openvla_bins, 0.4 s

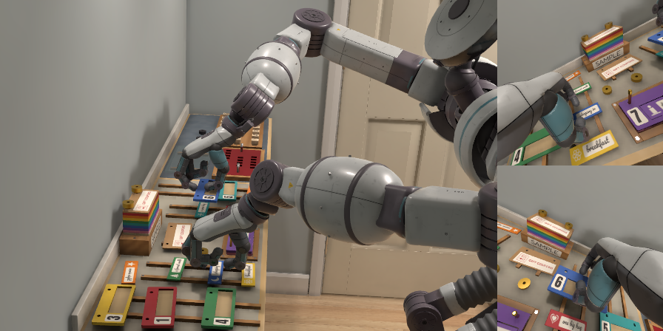R -121 64 1565, -6 97 22, -99 -8 8, 6, tips 24 38 133, 27 75 135, 9 54 79. L -69 215 1305, -4 88 47, 100 5 -1, 17, tips 24 -32 133, 26 -84 136, 8 -54 93. Base. Camera 681, 4 -94 -35

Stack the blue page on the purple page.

165 146 70 128 120 124 0 128 128 128 128 128 128 128 128 128 128 128 128 128 128 128 37 128 128 128 128 128 128 128 128 128 128 128 128
